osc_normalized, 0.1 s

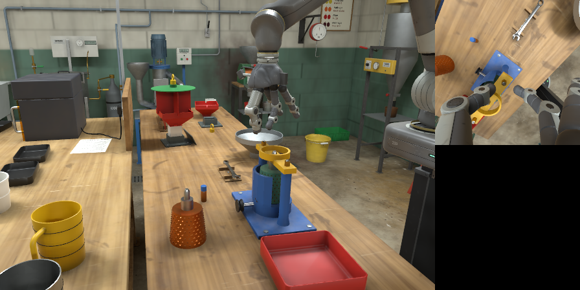R 493 -210 239, 0 0 -100, -91 -42 0, 36, tips 0 -36 176, 30 123 158, 0 22 178, -30 124 157. Camera 982 649 486, -35 -89 -30, -93 37 0

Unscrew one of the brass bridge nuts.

[0.007, 0.015, 0.002, -0.004, 0.001, -0.022, 0.67, 0.000, -0.010, -0.003, 0.000, 0.000, 0.000, 0.000, -0.007, -0.003, 0.000, 0.000, 0.000]
